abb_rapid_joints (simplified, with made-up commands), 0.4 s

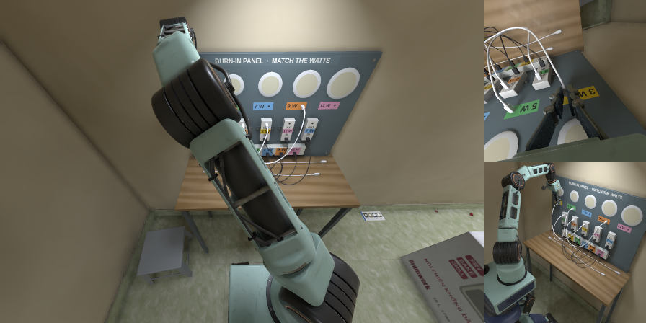R joints -51 42 -45 57 23 69 16, 649 296 344, 37 1 -93, 0 100 1, 11. Torso joints 307. Base. Camera 0 133 683, 69 -1 -72, -2 -100 0
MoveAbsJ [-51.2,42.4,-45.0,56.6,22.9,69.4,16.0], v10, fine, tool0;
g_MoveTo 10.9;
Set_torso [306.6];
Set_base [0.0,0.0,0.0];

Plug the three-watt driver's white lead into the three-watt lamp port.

MoveAbsJ [-48.9,44.5,-44.2,52.7,23.7,70.8,16.0], v40, fine, tool0;
g_MoveTo 0.0;
Set_base [-0.1,0.0,0.0];
